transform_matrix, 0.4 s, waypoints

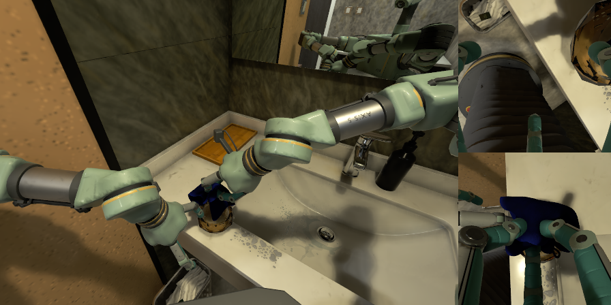R 462 -43 138, 40 48 -78, 26 -87 -41, 9, tips 0 -17 146, 9 6 148, -9 3 146. L 408 49 36, 21 -23 -95, 66 -68 31, 120, tips 0 68 147, 59 -33 147, -59 -34 147. Base. Head -10 36. Camera 111 -15 503, 79 -14 -59, -17 -98 0
right matrix: 0.878 0.264 0.399 0.462 0.042 -0.874 0.485 -0.043 0.476 -0.409 -0.778 0.138; gripper: 0.009; thumb: 0.000 -0.017 0.146; index: 0.009 0.006 0.148; middle: -0.009 0.003 0.146
left matrix: 0.717 0.664 0.215 0.408 0.697 -0.680 -0.226 0.049 -0.004 0.312 -0.950 0.036; gripper: 0.120; thumb: 0.000 0.068 0.147; index: 0.059 -0.033 0.147; middle: -0.059 -0.034 0.147
base: 0.000 0.000 0.000
head: -0.174 0.628

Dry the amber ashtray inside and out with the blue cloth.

right matrix: 0.878 0.264 0.400 0.467 0.042 -0.874 0.484 -0.050 0.478 -0.408 -0.778 0.128; gripper: 0.000; thumb: 0.000 -0.001 0.138; index: -0.014 -0.007 0.132; middle: 0.012 -0.006 0.132
left matrix: 0.716 0.667 0.208 0.407 0.698 -0.681 -0.219 0.049 -0.005 0.302 -0.953 0.036; gripper: 0.119; thumb: 0.000 0.065 0.147; index: 0.059 -0.034 0.146
base: 0.000 0.000 0.001
head: -0.157 0.633
